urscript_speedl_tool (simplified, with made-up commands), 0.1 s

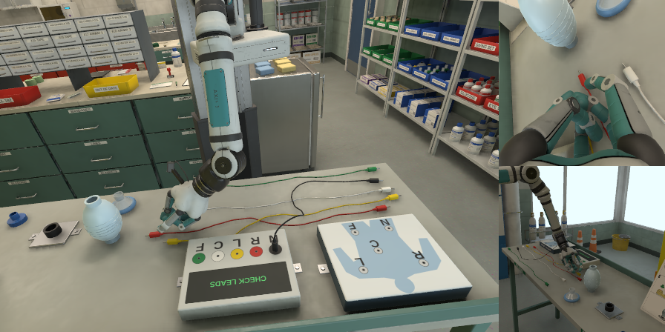R -271 497 523, -76 65 -7, 64 76 6, 19, tips 0 31 93, 20 -7 147, -2 -9 126, 7 -12 109, -19 -6 147. Base. Camera 1381, -5 54 84, 100 10 0

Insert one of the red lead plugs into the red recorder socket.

speedl(in_tool([0.002, 0.002, 0.042, 0.00, -0.07, -0.05]), a=5)
rq_move(210)
set_thumb([0.000, 0.000, 0.000])
set_index([0.000, 0.000, 0.000])
set_middle([0.000, 0.000, 0.000])
set_ring([0.000, 0.000, 0.000])
set_little([0.000, 0.000, 0.000])
set_base([0.000, 0.000, 0.00])
